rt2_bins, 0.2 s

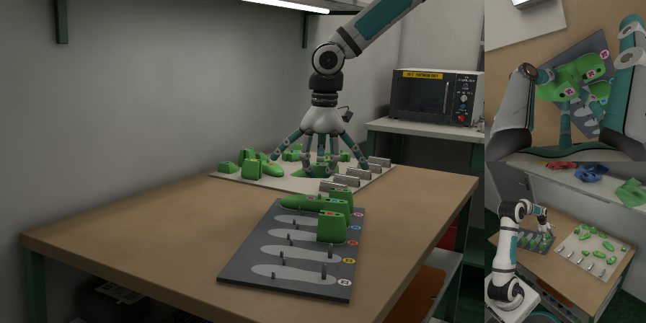R 586 266 103, 0 0 -100, -37 93 0, 43, tips 0 -32 146, 105 -34 135, 16 23 146, -16 24 146, -111 -36 131. Base. Camera 135 1314 385, 52 -82 -23, -84 -54 3

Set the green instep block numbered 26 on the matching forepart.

0 120 138 121 129 128 114 209 128 128 128 128 128 128 128 128 128 128 128 128 128 128 128 128 128 128
